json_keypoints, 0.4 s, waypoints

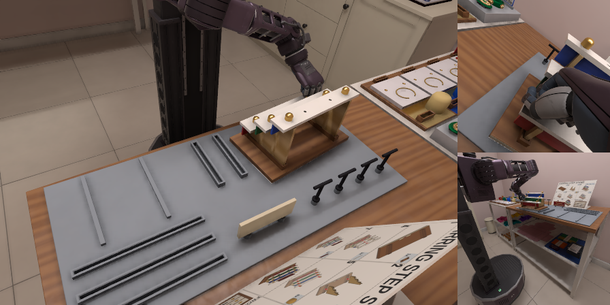R 482 126 880, 7 20 -98, 99 11 9, 0, tips 29 55 85, 17 36 53, 5 33 55, -9 32 50, -18 31 46. Base. Camera 982 -501 1399, -57 40 -72, 51 86 8
{"arm": {"points": [474.0, 102.7, 997.7, 472.3, 125.2, 879.4, 492.1, 127.4, 881.2], "thumb": [29.3, 55.1, 85.3], "index": [17.3, 35.6, 53.4], "middle": [4.7, 33.2, 54.7], "ring": [-8.7, 31.8, 49.6], "little": [-18.4, 31.3, 46.0]}, "base": [0.0, 0.0, 0.000]}

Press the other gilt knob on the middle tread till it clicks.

{"arm": {"points": [480.8, 101.5, 1046.7, 478.4, 125.8, 928.8, 498.2, 127.9, 930.5], "thumb": [29.1, 55.4, 85.2], "index": [17.3, 35.5, 53.4], "middle": [4.7, 33.9, 54.1], "ring": [-8.4, 31.8, 49.2], "little": [-18.2, 31.3, 45.9]}, "base": [0.2, -0.1, 0.000]}
